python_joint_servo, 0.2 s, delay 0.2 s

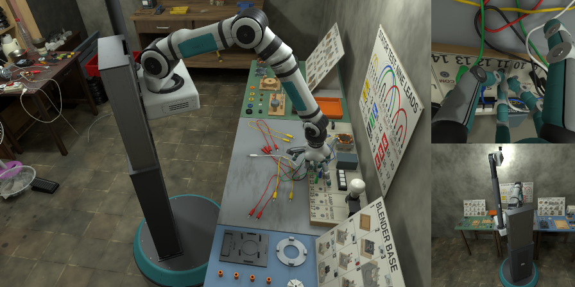R joints 35 62 87 24 26 -77, 577 -304 61, 19 9 -98, 92 33 21, 7, tips 0 -10 143, 89 -29 145, 8 9 143, -9 10 143, -89 -29 145. Torso joints 840. Base. Camera -13 -1097 1017, 17 74 -66, 96 -28 -7
arm.servo_j([0.608, 1.088, 1.522, 0.426, 0.455, -1.336])
arm.gripper.move(0.007)
arm.move_thumb(0.000, -0.010, 0.143)
arm.move_index(0.089, -0.029, 0.145)
arm.move_middle(0.008, 0.009, 0.143)
arm.move_ring(-0.009, 0.010, 0.143)
arm.move_little(-0.089, -0.029, 0.145)
torso.move(0.840)
base.move(0.000, 0.000, 0.000)

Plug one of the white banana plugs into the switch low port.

arm.servo_j([0.608, 1.102, 1.511, 0.429, 0.453, -1.338])
arm.gripper.move(0.010)
arm.move_thumb(-0.001, 0.006, 0.133)
arm.move_index(0.089, -0.029, 0.146)
arm.move_middle(-0.016, -0.008, 0.122)
arm.move_ring(0.015, -0.005, 0.123)
base.move(0.000, 0.000, 0.001)
